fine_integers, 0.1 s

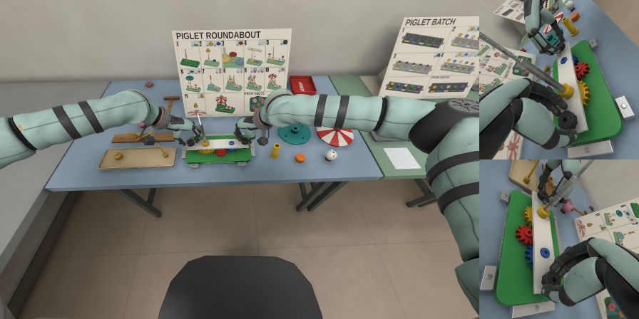R 551 -9 58, 0 0 -100, 58 82 0, 20, tips 14 23 104, 20 55 104, 6 55 105. L 541 181 59, 0 0 -100, -46 89 0, 30, tips 12 -18 104, 20 -60 106, 5 -61 105. Base. Head 1 46. Camera 170 2 518, 54 1 -84, 2 -100 0
55059,-857,5838,9518,29933,-49,1951,1391,2302,10420,2024,5497,10449,551,5529,10513,54135,18089,5859,-7381,30492,21,3017,1226,-1783,10445,2048,-6049,10551,505,-6070,10497,0,0,0,166,8032

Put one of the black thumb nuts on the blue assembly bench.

55078,-899,5899,9456,29950,-45,448,723,3452,10040,1946,5174,10385,515,4868,10278,54150,18042,5910,-7430,30577,51,3053,1241,-1755,10447,2047,-6057,10549,505,-6017,10490,-2,11,0,169,8026
